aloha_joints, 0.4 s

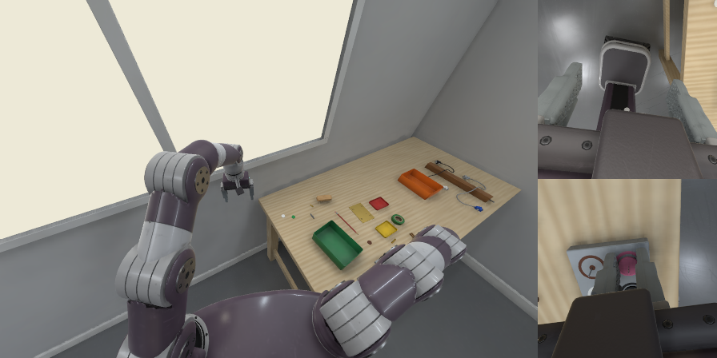R joints 69 80 11 49 0 34 0, 256 -688 31, 3 -8 -100, -93 -37 0, 21. L joints -17 37 5 83 0 55 17, 510 49 323, 0 0 -100, 0 -100 0, 94. Torso joints 868. Base. Camera 23 -14 906, 70 -9 -71, -13 -99 0
[-0.296, 0.639, 0.095, 1.444, 0.001, 0.965, 0.296, 1.00, 1.198, 1.395, 0.191, 0.863, 0.003, 0.601, -0.008, 0.22, 0.868, 0.000, 0.000, 0.000]

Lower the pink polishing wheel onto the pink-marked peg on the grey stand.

[-0.296, 0.639, 0.095, 1.444, 0.001, 0.965, 0.296, 1.00, 1.198, 1.402, 0.189, 0.858, 0.002, 0.601, -0.006, 0.38, 0.868, 0.000, 0.000, 0.000]
